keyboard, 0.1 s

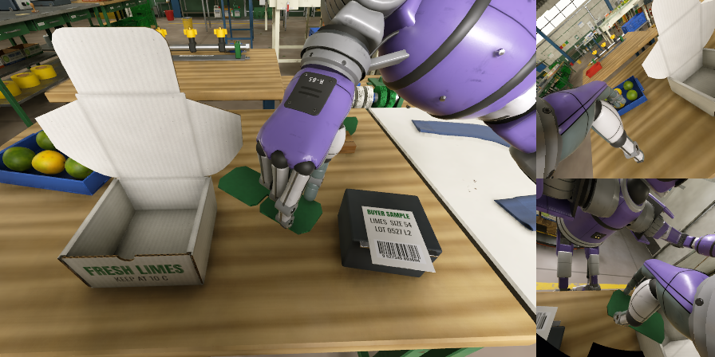R 34 198 181, -5 100 -4, -57 -6 -82, 25, tips 16 16 124, 15 70 125, 6 44 65, -10 42 58. L -447 156 187, 1 100 5, -12 5 -99, 96, tips 15 9 124, 21 -102 125, 4 -103 125, -12 -103 122. Base. Head -12 41. Camera 356, 0 66 76, 100 0 0

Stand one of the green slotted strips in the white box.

R> a3 r12 w2 k2 e2 j3 x15 L> d25 r8 w1 i3 e4 l1 x21 thumb 0 -4 0 index 0 5 0 middle 0 3 0 ring 0 3 0
